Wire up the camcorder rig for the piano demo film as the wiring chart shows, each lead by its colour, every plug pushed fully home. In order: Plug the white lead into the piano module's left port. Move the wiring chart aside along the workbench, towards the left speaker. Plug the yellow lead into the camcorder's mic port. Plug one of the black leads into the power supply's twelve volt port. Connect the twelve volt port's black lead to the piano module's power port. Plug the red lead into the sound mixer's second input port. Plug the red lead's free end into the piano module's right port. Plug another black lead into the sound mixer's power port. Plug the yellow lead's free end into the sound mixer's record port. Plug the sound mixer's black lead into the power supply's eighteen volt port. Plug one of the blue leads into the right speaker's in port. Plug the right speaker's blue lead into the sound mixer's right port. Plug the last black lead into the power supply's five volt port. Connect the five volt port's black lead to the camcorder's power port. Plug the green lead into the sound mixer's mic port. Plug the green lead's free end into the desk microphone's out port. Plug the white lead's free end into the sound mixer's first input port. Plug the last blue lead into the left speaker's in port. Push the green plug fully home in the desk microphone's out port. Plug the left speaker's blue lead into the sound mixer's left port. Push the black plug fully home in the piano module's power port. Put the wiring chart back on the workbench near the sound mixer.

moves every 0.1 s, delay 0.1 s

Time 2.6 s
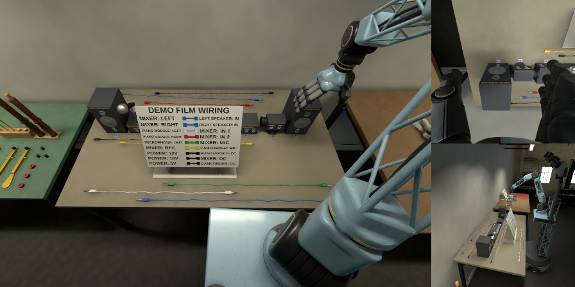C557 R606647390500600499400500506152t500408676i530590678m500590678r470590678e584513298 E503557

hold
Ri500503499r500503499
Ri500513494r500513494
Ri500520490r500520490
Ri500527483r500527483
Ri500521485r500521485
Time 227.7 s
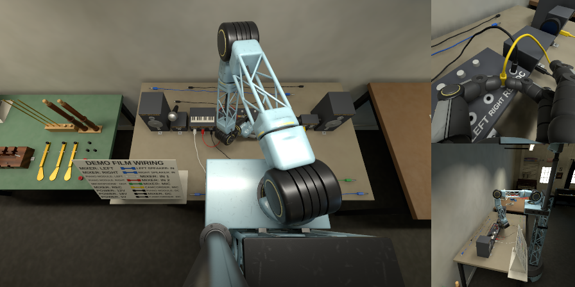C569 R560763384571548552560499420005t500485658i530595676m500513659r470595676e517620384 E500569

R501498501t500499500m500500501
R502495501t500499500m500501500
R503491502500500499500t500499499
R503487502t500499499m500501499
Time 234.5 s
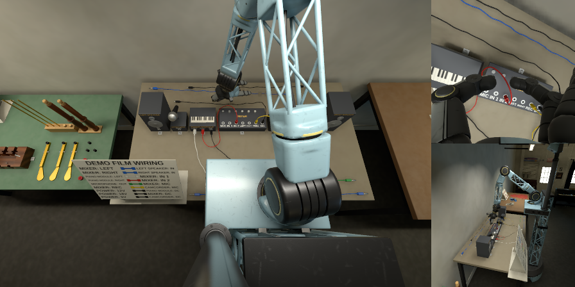C569 R509731408499595531591489539023t500476658i530625657m500522660r470625656e525553365 E500569

R459515516497481501500
R459515517497481500500
R459515517497482500500
R456515516498482500500
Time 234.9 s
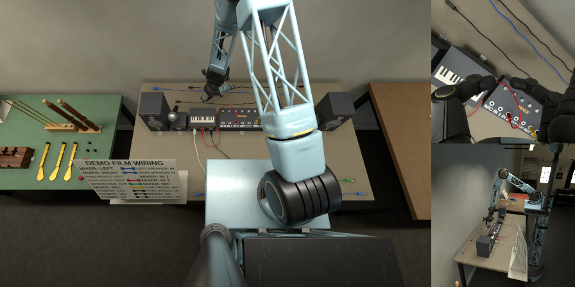C569 R493737414492596525579491561023t500476658i530625657m500522660r470625656e516559366 E500569

R457516515498482500500
R457517515498482500500
R457517515499481499500
R457517514499481499500
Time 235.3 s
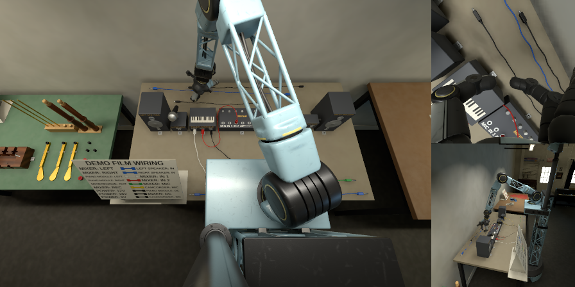C569 R472745421486597518556493583023t500476658i530625657m500522660r470625656e501572367 E500569

R459518513499482499500
R461519512499482499500
R462519511499482499500
R465520510499482500500
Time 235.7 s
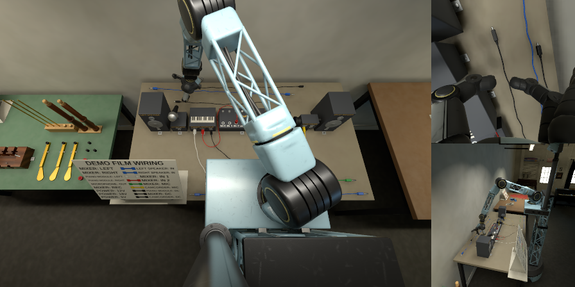C569 R455754426484598511531495595023t500476658i530625657m500522660r470625656e491585367 E500569

R470521509499482500500
R477520507499484500500
R483517505499486500500
R490512503500490500500
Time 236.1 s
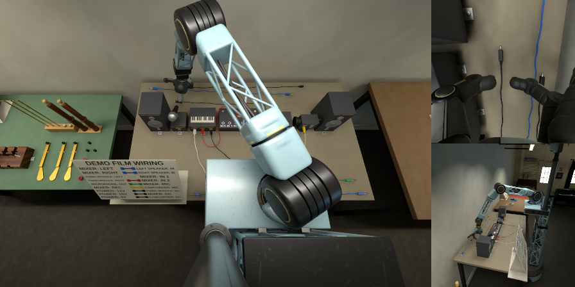C569 R444762429483598504506497600023t500476658i530625657m500522660r470625656e488599370 E500569

R496507502500494500500
R498504500
R499501500
hold
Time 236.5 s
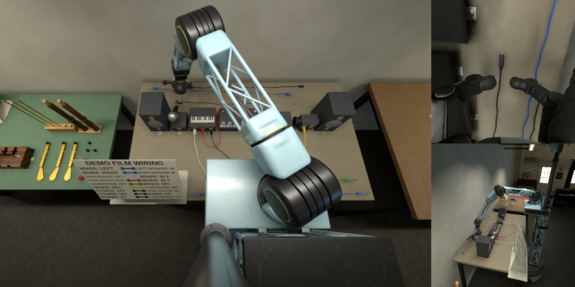C569 R443765430483599503501497600023t500476658i530625657m500522660r470625656e488602370 E500569

hold
R499503500
R496507500
R493513499500501500500
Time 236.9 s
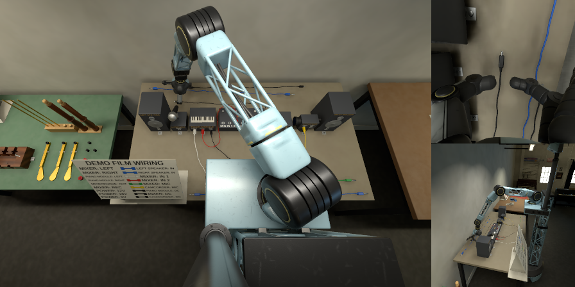C569 R442765430483598503501497600023t500476658i530625657m500522660r470625656e488602370 E500569

R491518499500502500500
R490522499500502500500
R491522499501502500500
R495518499
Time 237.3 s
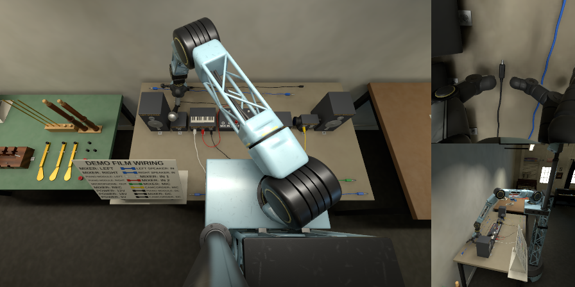C569 R438775430483599503504497600023t500476658i530625657m500522660r470625656e484612369 E500569

R498514500
R499509500
R500506500
R500503500
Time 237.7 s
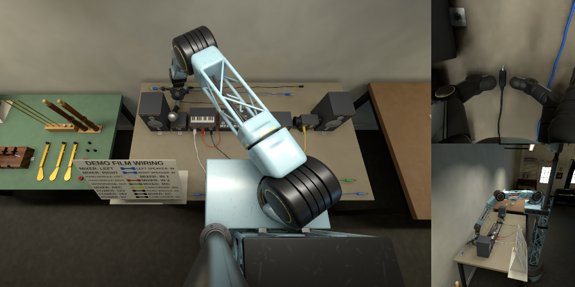C569 R437779430483599504504497600022t500476657i530625657m500522660r470625656e483616369 E500569

hold
Rt500499502
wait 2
R500505500
R500506500t500499503m500501501
hold
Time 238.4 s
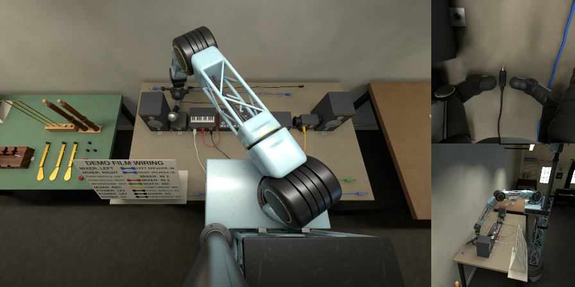C569 R437779430483599504504497600022t500476657i530625657m500522660r470625656e483617370 E500569

hold
Rt500502502m500497501
Rt500503501m500495500
R500507500t500503501
Rt500503501m500495500
Rm500496501
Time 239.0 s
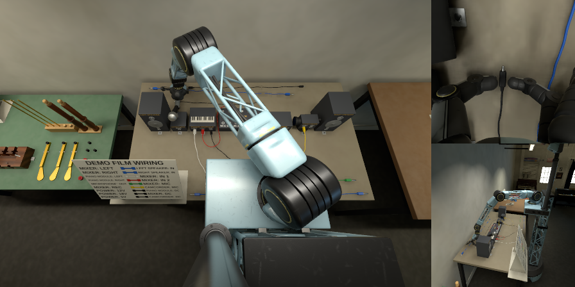C569 R437779430483599504504497600015t500479656i530625657m500517659r470625656e483617370 E500569

Rt500502502m500496501
Rt500502502m500496501
Rt500500501i500499501m500497499r500499501
Rt500507497i500494505m500486492r500494505
Rt500513493i500493506m500477485r500493506
